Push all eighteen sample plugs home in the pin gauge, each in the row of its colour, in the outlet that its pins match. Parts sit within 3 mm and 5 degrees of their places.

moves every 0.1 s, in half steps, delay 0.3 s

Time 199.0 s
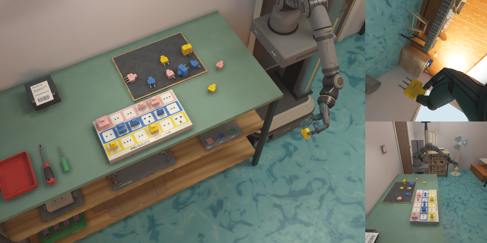C559 R608814433416534458544500410003t513526604i513550605m504534554e617755541

B499502499
B497506494
B493513488
B490521480
B486529474
B483536467
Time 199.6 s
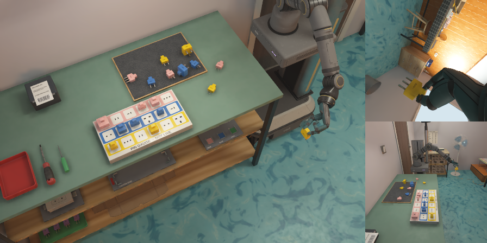C559 R608814433415534459544500410003t513526604i513550605m504534554e618755540

B479543462
B477549456
B475555451
B473560446
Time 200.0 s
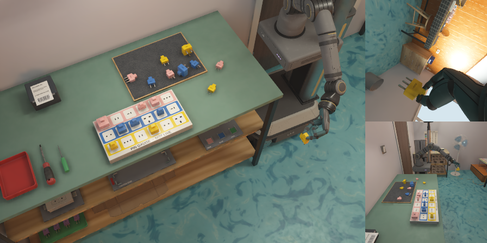C559 R606814427413534465538500407003t513526604i513550605m504534554e623755534

B471564443
B470567440
B469569438
B469571436
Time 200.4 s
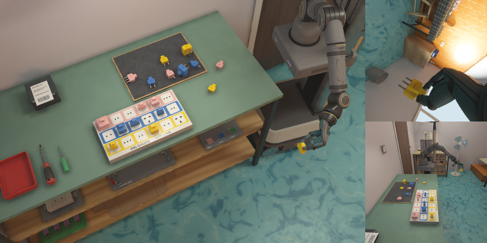C559 R600814414409534478523500403003t513526604i513550605m504534554e634755515

B468572435
B468571436
B469570437
B470568439
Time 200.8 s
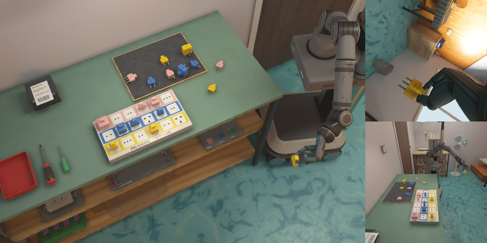C559 R592814402406534492508500400003t513526604i513550605m504534554e640755499

B471566441
B472562444
B474557448
B476552453
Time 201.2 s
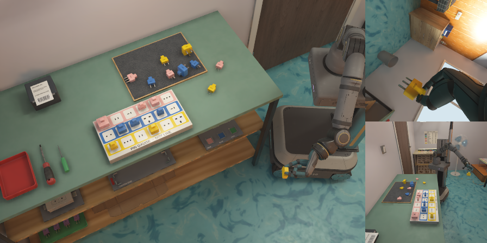C559 R581814390406534509491500400003t513526604i513550605m504534554e645755478

B478546458
B481540464
B484533470
B488526477
